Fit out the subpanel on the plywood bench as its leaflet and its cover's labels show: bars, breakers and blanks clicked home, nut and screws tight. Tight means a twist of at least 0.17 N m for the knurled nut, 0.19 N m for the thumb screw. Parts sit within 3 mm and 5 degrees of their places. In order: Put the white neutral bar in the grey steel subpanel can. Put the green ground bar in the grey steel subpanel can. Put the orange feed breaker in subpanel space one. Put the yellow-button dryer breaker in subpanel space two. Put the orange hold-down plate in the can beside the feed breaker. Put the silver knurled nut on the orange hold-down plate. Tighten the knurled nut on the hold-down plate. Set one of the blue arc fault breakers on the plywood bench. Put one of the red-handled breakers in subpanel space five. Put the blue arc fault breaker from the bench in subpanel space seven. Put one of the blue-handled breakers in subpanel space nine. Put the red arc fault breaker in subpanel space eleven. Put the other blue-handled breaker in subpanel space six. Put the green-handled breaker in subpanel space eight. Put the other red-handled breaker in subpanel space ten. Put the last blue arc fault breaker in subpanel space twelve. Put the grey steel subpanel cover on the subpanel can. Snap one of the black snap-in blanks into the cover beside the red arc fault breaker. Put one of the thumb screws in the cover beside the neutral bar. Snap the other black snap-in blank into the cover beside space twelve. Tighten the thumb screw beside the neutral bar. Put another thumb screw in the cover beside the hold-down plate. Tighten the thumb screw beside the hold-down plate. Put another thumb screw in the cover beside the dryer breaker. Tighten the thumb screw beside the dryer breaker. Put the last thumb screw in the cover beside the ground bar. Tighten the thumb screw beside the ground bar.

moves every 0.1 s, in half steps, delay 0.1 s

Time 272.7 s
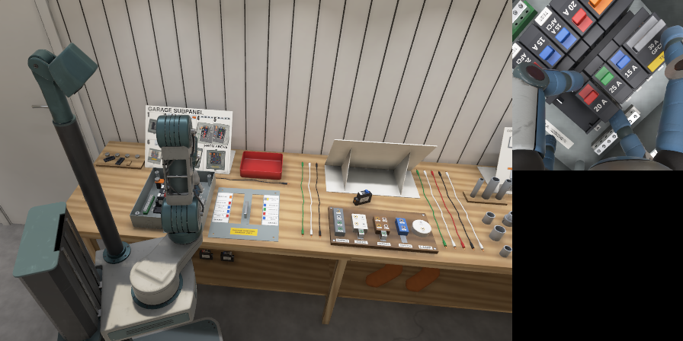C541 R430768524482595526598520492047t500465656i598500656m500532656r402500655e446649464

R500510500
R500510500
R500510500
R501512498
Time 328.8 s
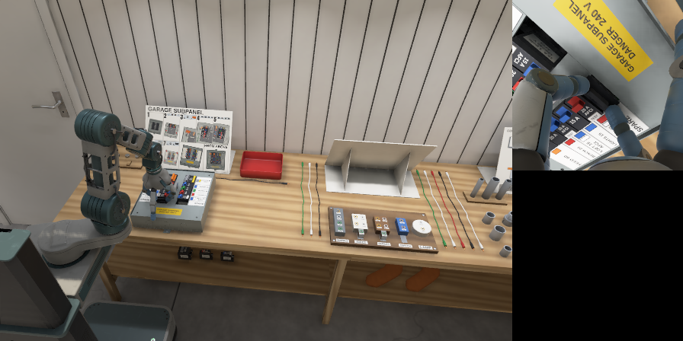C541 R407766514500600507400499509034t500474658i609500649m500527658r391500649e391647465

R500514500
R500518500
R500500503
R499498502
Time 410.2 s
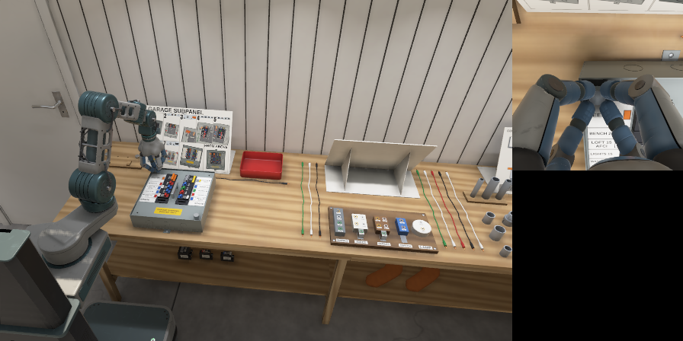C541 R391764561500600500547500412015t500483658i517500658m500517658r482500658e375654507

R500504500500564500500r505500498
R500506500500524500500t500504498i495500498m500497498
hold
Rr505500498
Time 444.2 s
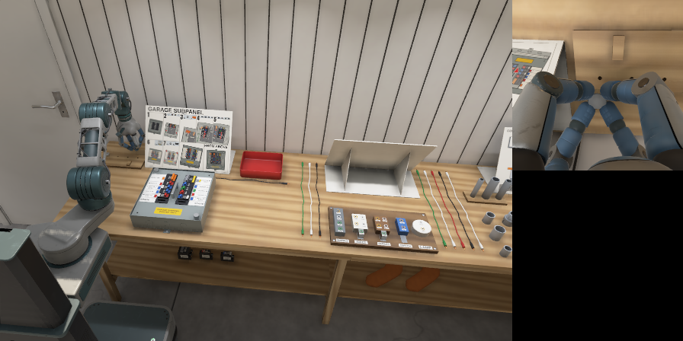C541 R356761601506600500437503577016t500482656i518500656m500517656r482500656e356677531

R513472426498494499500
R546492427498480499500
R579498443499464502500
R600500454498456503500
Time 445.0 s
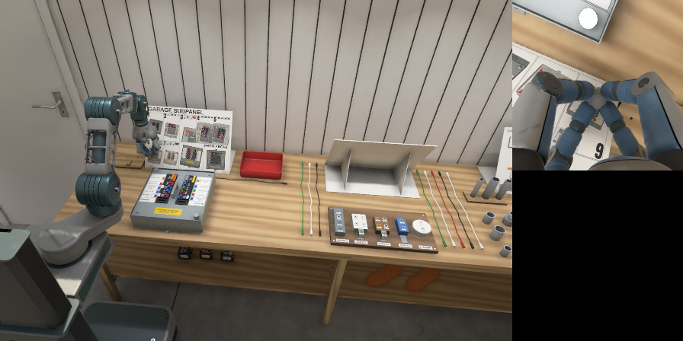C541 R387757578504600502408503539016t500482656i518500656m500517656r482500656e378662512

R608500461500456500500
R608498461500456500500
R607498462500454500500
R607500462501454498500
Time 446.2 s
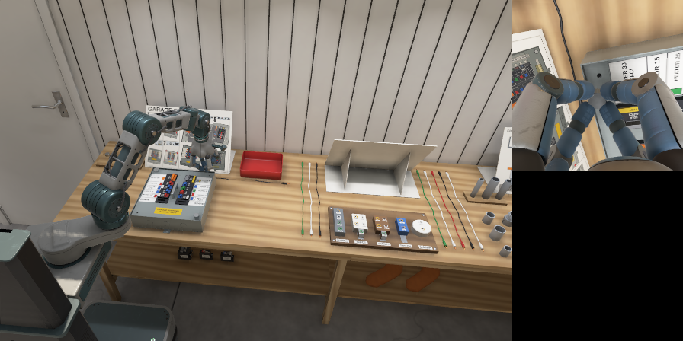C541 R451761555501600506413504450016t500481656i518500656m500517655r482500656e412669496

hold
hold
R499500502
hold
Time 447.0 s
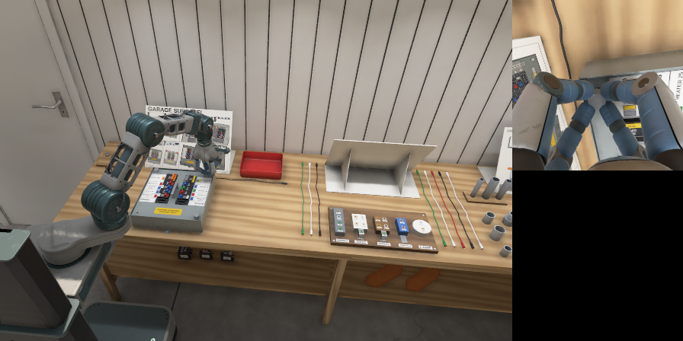C541 R452764555502600506414505449016t500481656i518500656m500517655r482500656e413670497

R500510500
R500508500
hold
hold
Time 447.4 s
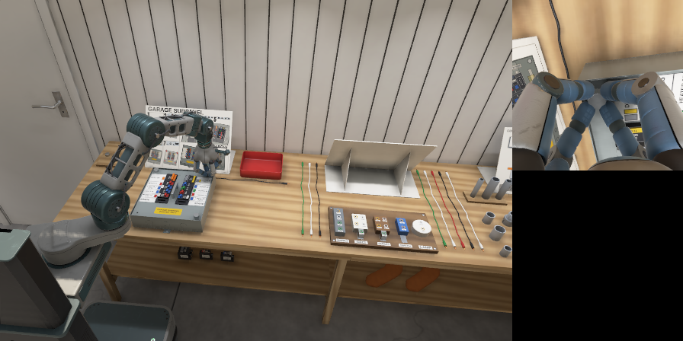C541 R452766555502600506414505449016t500481656i518500656m500517655r482500656e413671497

hold
R502500501493500502500t500503498i494500497m500495497r506500497
R502500504488500506500t500501500i500500499m500501500r500500499
Rt500498500i502500500m500502500r498500500
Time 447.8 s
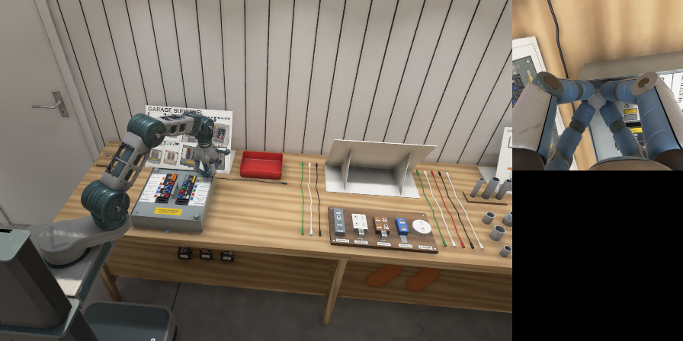C541 R452766555500600501414501449018t500481656i518500656m500518656r482500656e414673500

R502496501t500497500i503500500m500502500r497500500
R500486500t500497500
R500478500i501500500
R498484499
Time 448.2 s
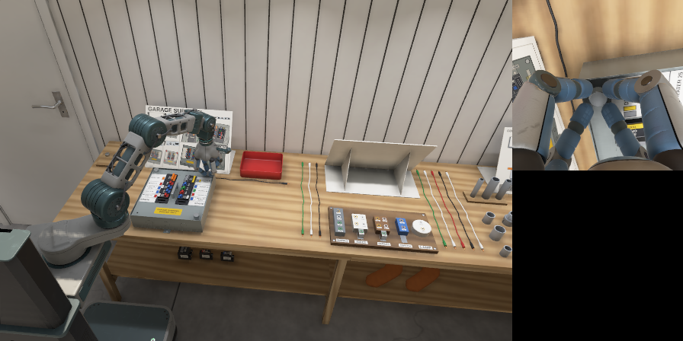C541 R452763555500600500414500449022t500478656i521500656m500520656r479500656e413673500

Rt500498501i502500501m500503501r498500501
R500500500i503500501m500504501r497500501
Rt500503501i499500502m500499502r501500502
hold
Rt500505500i496500501r503500501
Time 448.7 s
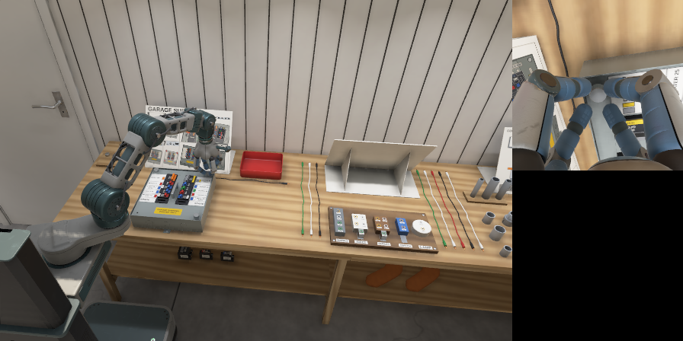C541 R452762555500600500414500449024t500479657i522500657m500522657r478500657e413672500

Rt500504500i495500500m500495500r505500500
Rt500504498i493500497m500493497r507500497
Rt500512494i482500490m500481490r519500490
Rt500504498i493500497m500494497r506500497
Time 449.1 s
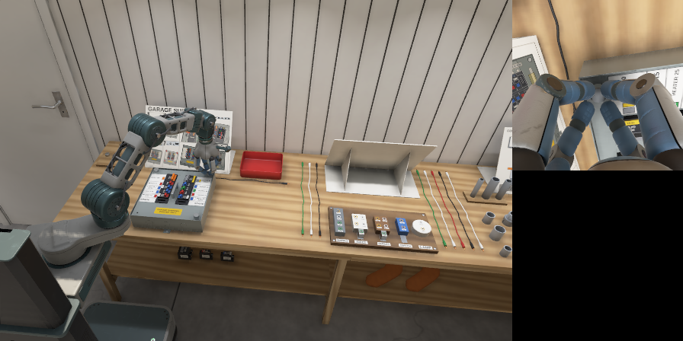C541 R452762555500600500414500449012t500484656i516500656m500515656r484500656e413672500

Rt500507497i488500494m500488494r512500494
Rt500501500i497500499m500497499r503500499
R500498500t500498501i502500501m500502501r498500501
Rt500495503i506500503m500506503r494500503
R500506500t500498501i501500501m500501501r499500501
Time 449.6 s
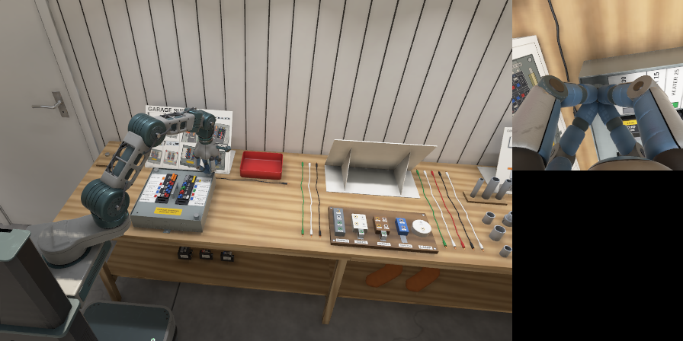C541 R452762555500600500414500449008t500486656i513500655m500513655r487500655e413672499

R500514500499508502500t500504498i493500497m500493497r507500497
R500512500499544502500t500499500i502500501m500502501r498500501
R499508502498582499500t500498502i503500502m500503502r497500502e500504503
R499510502498602499500t500496503i505500503m500505503r494500503e498500503
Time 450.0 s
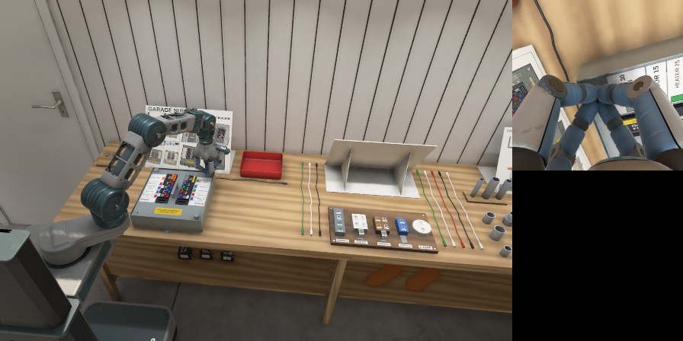C541 R452763555500600500403500477008t500485656i513500655m500513656r488500655e413673500

R500510500500608500500i505500503m500505503r494500503
R499510502500608500500i506500503m500506503r496500502
R499510502500608500500t500500499i507500503r498500501
R499510502499608502500t500501499m500507503r501500500
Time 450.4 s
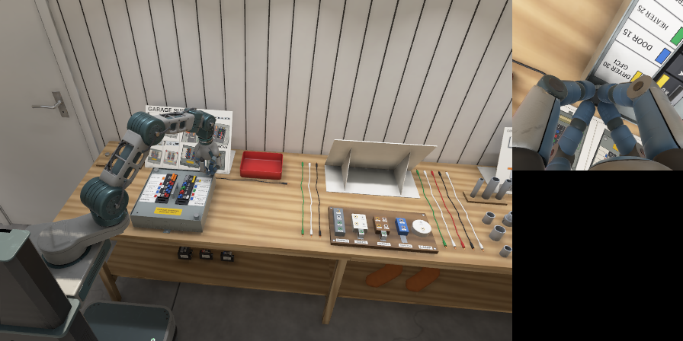C541 R452763555500600501415500553012t500483658i513500656m500514656r482500658e412671501

R497510500499608502500i507500503
R497510500500608500500i508500504m500504502
R499510502500608500500m500501501
R499510502500608500500i509500505m500498499
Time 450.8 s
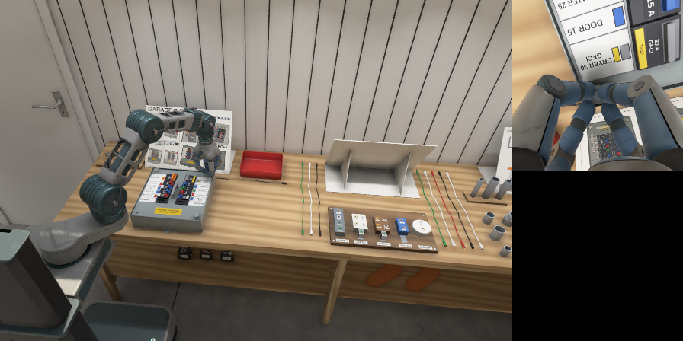C541 R452763555500600501479499598017t500484657i514500656m500520659r483500658e411670503

R499510502499606502500i510500505m500497498
R499510502499606502500m500497498
R498510503500608500500i511500505m500498499
R498510503498608499500
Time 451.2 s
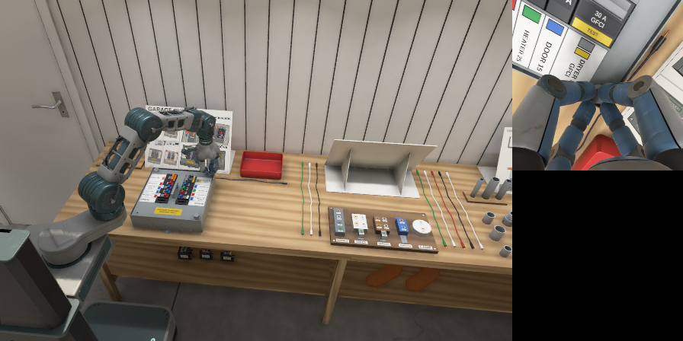C541 R452763555500600501554499584014t500484657i514500656m500517657r483500658e409669504

R499510502498608499500i512500506
R499508502500608500500
R499506502500608500500i497500499e499502504
R499506502500608500500i493500496m500499500r501500499
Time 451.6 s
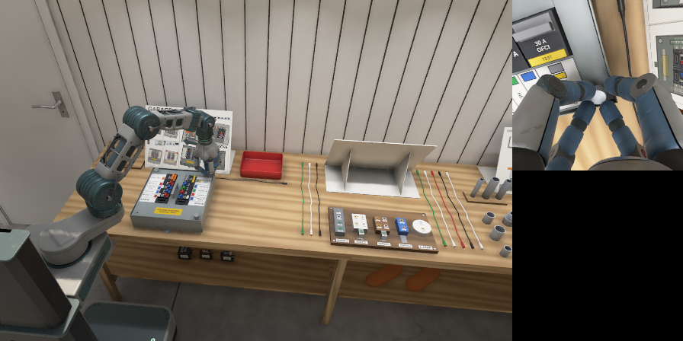C541 R452763555501600500598499520014t500483657i524500661m500517657r483500658e408669506

R499506502500608500500i492500496
R499506502500608500500
R499506502500606500500
R499506502500606500500i497500499
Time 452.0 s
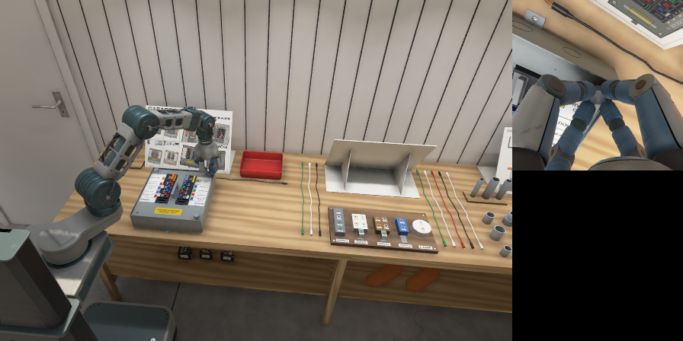C541 R452763555500600500583500445014t500483657i518500658m500517658r483500657e406669507

R499506502500608500500t500501500
R499506502500608500500m500498500r502500500
R500506500500608500500i497500499
R500506500500608500500i496500498
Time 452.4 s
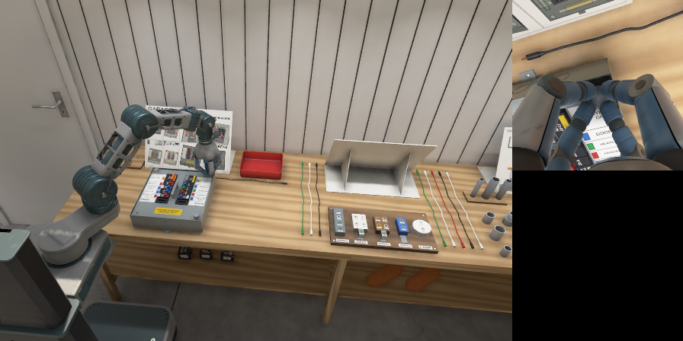C541 R452763555500600500520500402014t500484658i518500658m500517658r483500658e405670509

R500508500500600500500
R500508500500564500500i496500498m500498499
Rr502500499
Ri496500498
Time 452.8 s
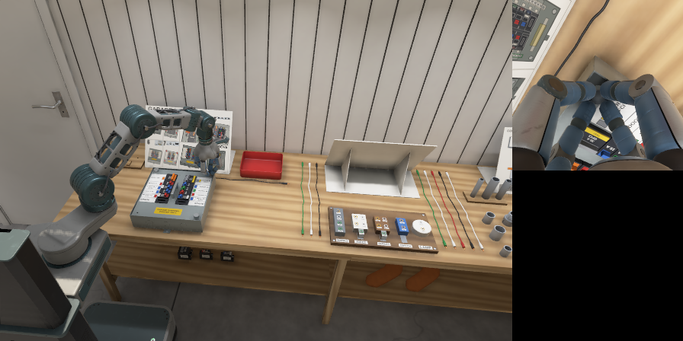C541 R452763555500600500472500404014t500484658i517500658m500517658r483500658e404670509

hold
R499506502499502502500t500498500i498500498m500500499r499500499
R500498500t500497500i499500499
R500492500500492500500t500500499i496500499m500498499r502500499
R500492500500454500500i497500499m500497499r502500499
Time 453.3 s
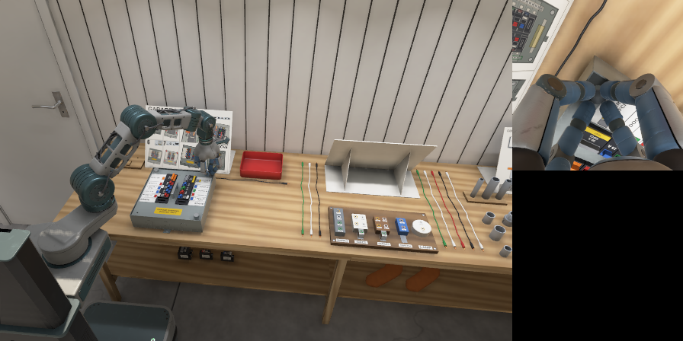C541 R452763555499600500472500404016t500482657i517500657m500517657r483500657e404670509

R500494500500412500500t500506497i493500496m500491496r508500496
R502500501500392500500t500506497i493500496m500491496r508500496
R500500500500388500500t500501500i498500499m500498499r502500499
R498500499500388500500t500504498i492500496m500492495r508500496
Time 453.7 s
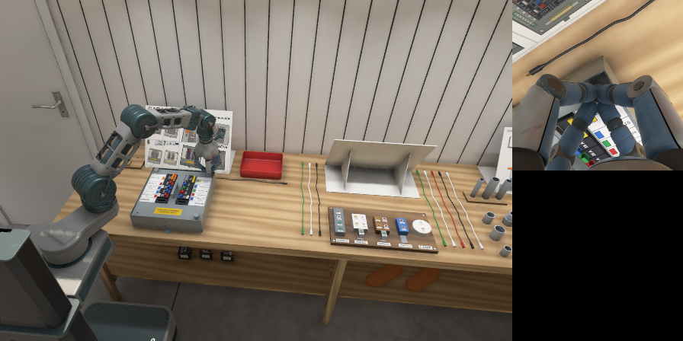C541 R452762555500600499535500406005t500487655i511500654m500511655r488500654e405670509

R500500500500388500500t500509495i484500491m500484490r516500491
R500500500500388500500t500510495i483500491m500483490
R500500500500388500500t500503499i492500497m500492496r507500497
R500500500502388501500t500496502i502500501m500501501r497500501e514498486
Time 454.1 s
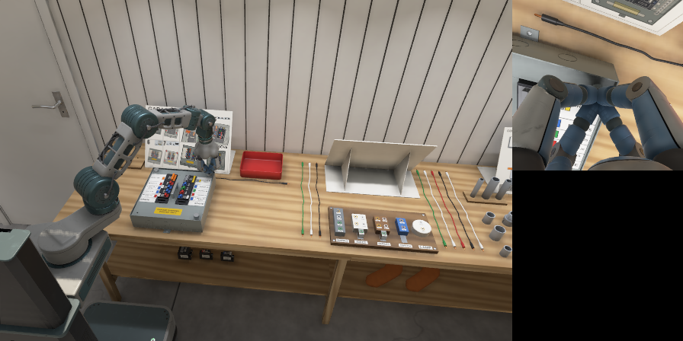C541 R452762555501600499593499462002t500489654i509500654m500510654r490500654e406669507

R500500500502386501500t500495503i508500503m500506503r493500503
R501500498500388500500r494500503
R499500502500388500500i505500502
R499500502500388500500i502500501
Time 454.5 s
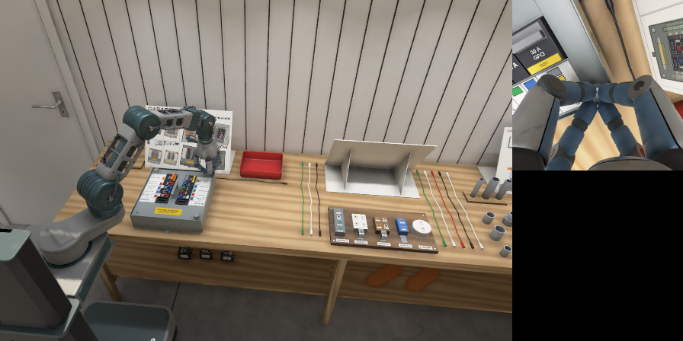C541 R452762555501600500590499544012t500484657i516500657m500515657r484500657e408669505

R501500498500388500500i500500501
R500500500500388500500
R500500500500388500500
R500500500500388500500
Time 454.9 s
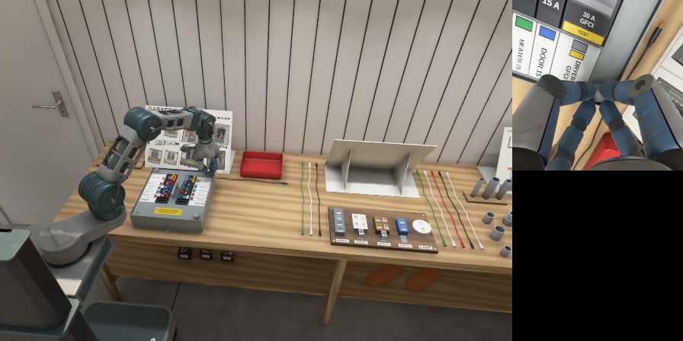C541 R452762555500600501528499596013t500484657i517500658m500516657r484500657e410669503

R500500500500388500500
R500500500500388500500
R500500500500388500500
R500500500500388500500
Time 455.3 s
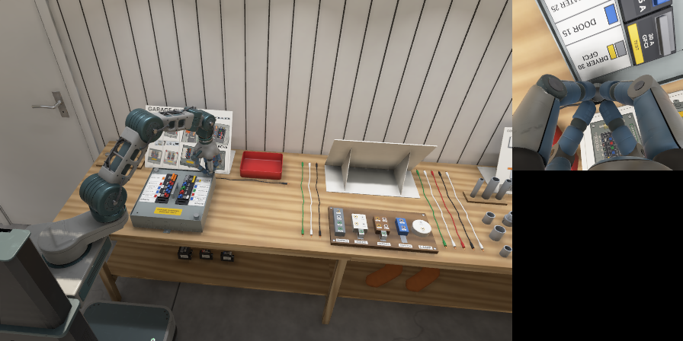C541 R452762555500600501448499585013t500484657i517500658m500516657r484500657e411670502

R500500500500388500500e509510489
R498500499500388500500
R500500500500388500500
R499500502500388500500
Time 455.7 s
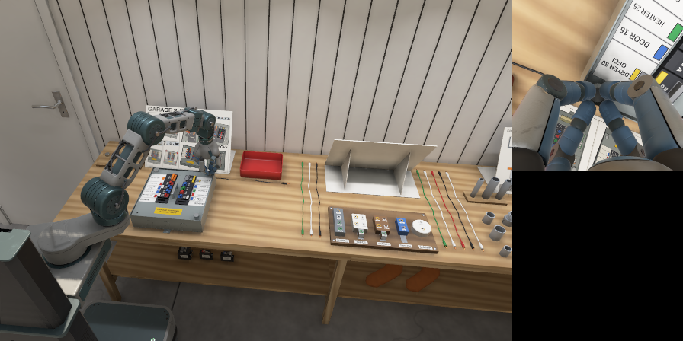C541 R452762555499600500402499519013t500484657i516500658m500516657r484500657e413672500

R499502502500394500500
R501508498500434500500
R501514498500484500500
R500510500501544498500
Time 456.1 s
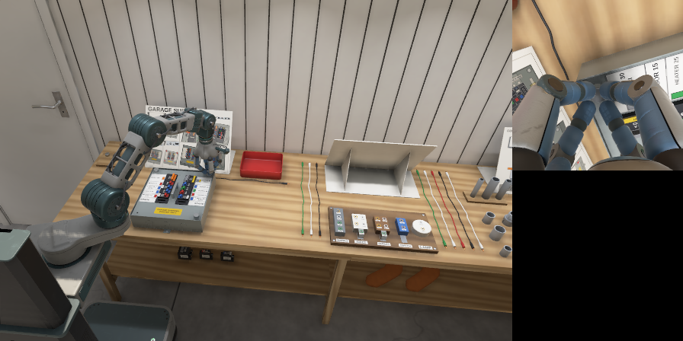C541 R452763555499600499408499460013t500484657i516500658m500516657r484500657e414673500

R500508500500588500500
R500508500500610500500
R499506502500614500500r501500500
R499506502500616500500
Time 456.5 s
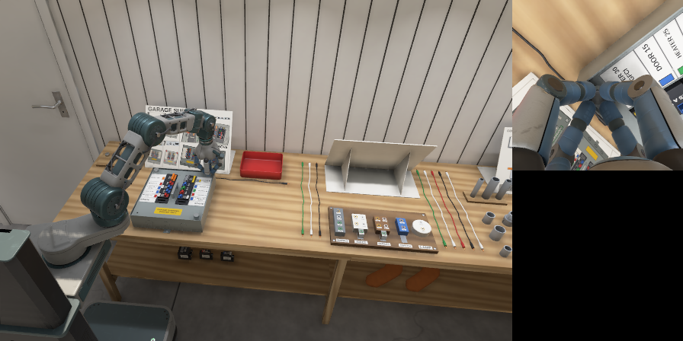C541 R452763555500600500402500521014t500483657i516500658m500516657r483500657e412672501

R499508502500616500500t500501500i500500499
R499508502500614500500e498500503
R499506502500614500500m500500501
R500506500499614502500i499500500
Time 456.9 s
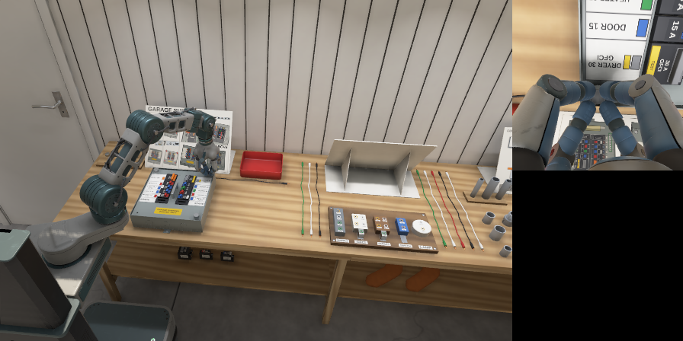C541 R452764555500600501450500586014t500483658i517500657m500517657r484500657e411671502

R499506502499616502500
R499506502500616500500m500499500
R500506500500614500500
R499506502500614500500
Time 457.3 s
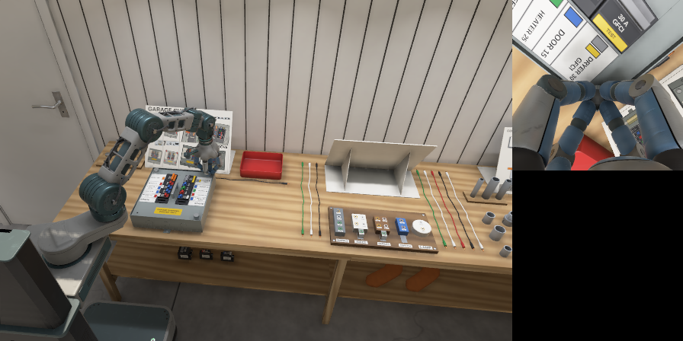C541 R452764555501600500530500595014t500483658i517500657m500516658r483500658e410670504

R499508502500614500500r501500500
R499506502500616500500
R499506502500616500500
R499508502500614500500t500502499
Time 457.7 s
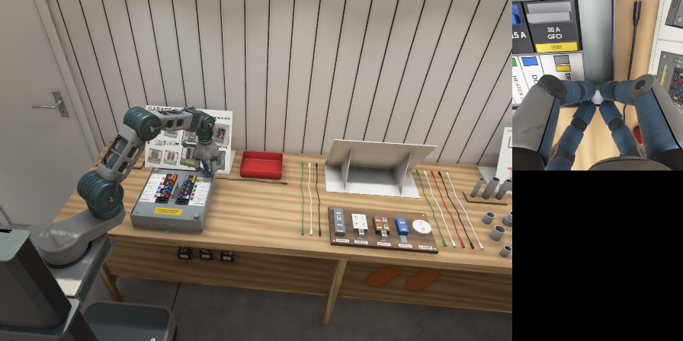C541 R452764555501600500591499541014t500483658i517500657m500516658r483500658e408669506

R500508500500614500500
R499506502500614500500i498500500
R499506502500614500500m500499499r502500499
R499508502500614500500e499502504
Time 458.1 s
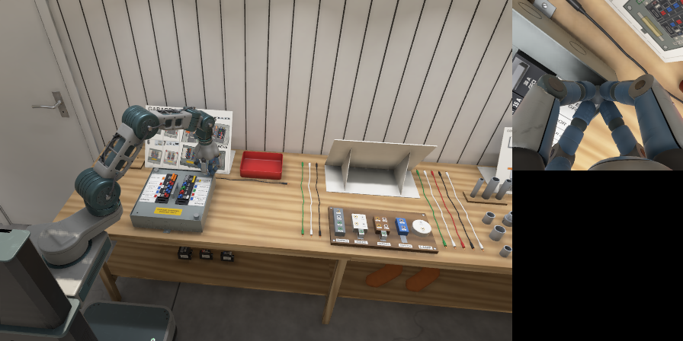C541 R452764555501600500592499461014t500484657i516500657m500517658r483500658e406670508

R500508500500616500500
R500506500500616500500
R499506502500614500500
R500508500500614500500
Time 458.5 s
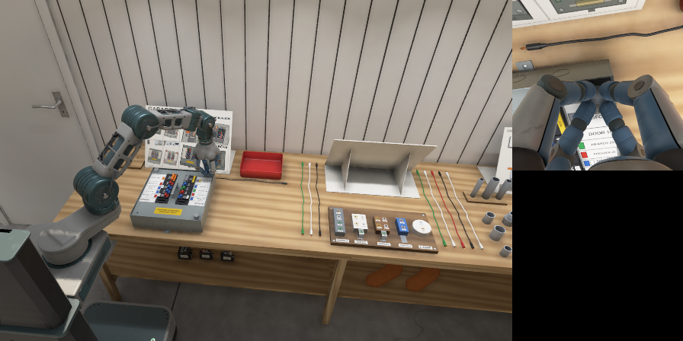C541 R452764555500600499532499405014t500484657i516500658m500517657r483500658e405670509

R500506500500608500500
R500506500500570500500
hold
Rm500498500
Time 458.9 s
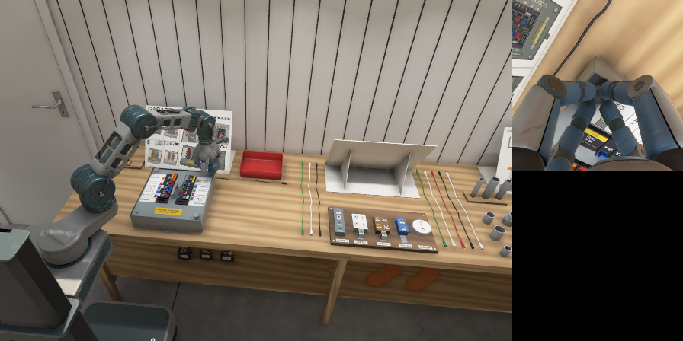C541 R452764555500600500472500404014t500484657i516500658m500517657r483500658e404671509

hold
Rt500499500i501500499m500500499r500500499
R499498502t500498500i502500499m500501499r499500499
R499492502500494500500t500501500i499500500m500498499r502500499
R500492500500456500500i498500499
R500494500500414500500t500506497i491500496m500491496r508500496
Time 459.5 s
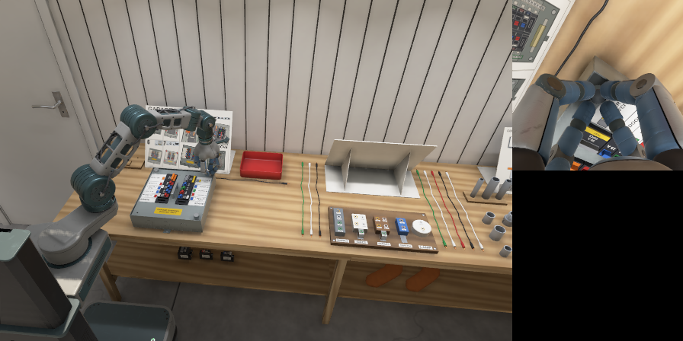C541 R452763555500600500478500402014t500483657i517500657m500516657r484500657e404670509

R501498498500392500500t500500501i500500501m500500501r500500501
R500500500500388500500t500499500i502500501
R500500500500388500500t500497501
R500500500500388500500t500499500r498500501
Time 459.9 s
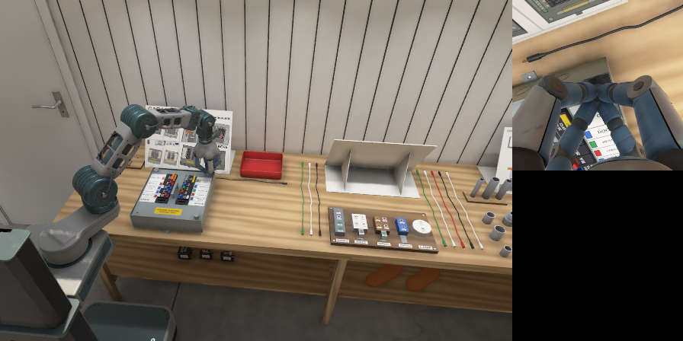C541 R452762555500600500553499415011t500485657i515500657m500515657r485500657e405669508

R500500500500388500500m500501500
R500500500500388500500
R500500500499386502500
R500500500499388502500
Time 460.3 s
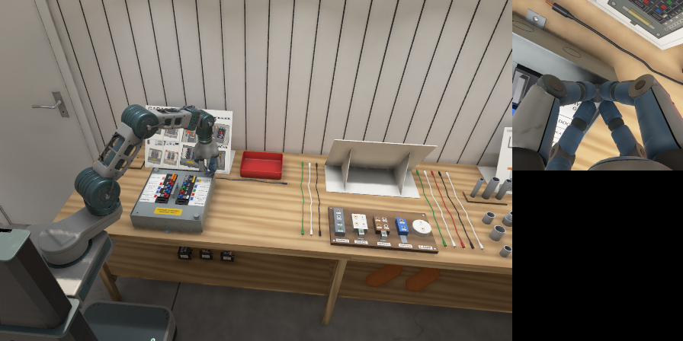C541 R452762555501600500598499483013t500484657i516500657m500516657r484500658e407669507

R500500500500388500500
R500500500500388500500
R498500499500388500500e514502486
R500500500500388500500
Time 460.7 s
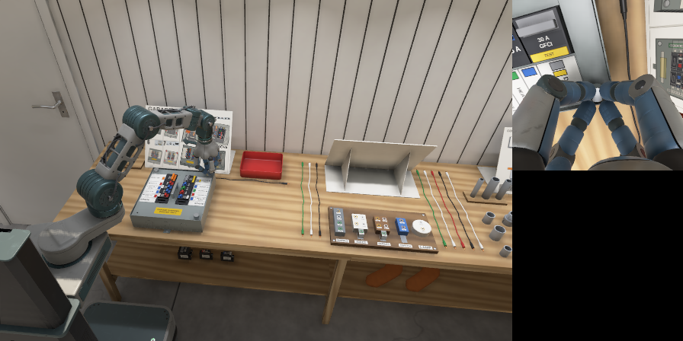C541 R452762555501600500579499561013t500484657i516500657m500516657r484500658e409669504

R501500498500388500500
R499500502499388502500
R499500502500388500500
R501500498500388500500
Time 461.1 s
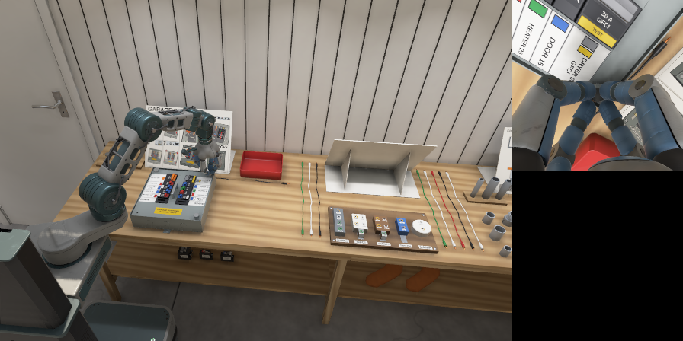C541 R452762556500600500507500600013t500484657i516500657m500516657r484500658e410670503

R500500497500388500500
R500500500500388500500
R500500500500388500500
R500500500500388500500
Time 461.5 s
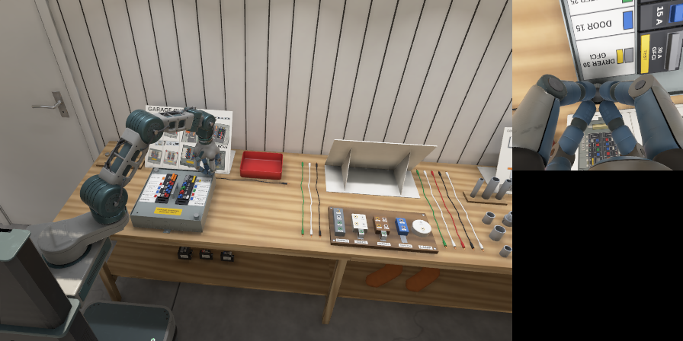C541 R452762555500600500431500573013t500484657i516500657m500516657r484500658e412671501

R499500502500388500500
R500502500500396500500
R500508500500434500500
R500514500500482500500
